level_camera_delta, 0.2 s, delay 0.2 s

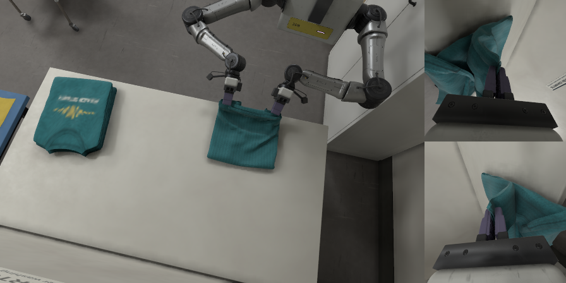R 102 1043 559, -18 49 -86, 9 87 48, 5. L 315 1039 514, -37 48 -80, -8 -87 -49, 4. Base. Camera 1138, 3 94 34, 100 -3 0

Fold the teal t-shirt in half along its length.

R508548536490500502495 L508547537490500502497 B500500500
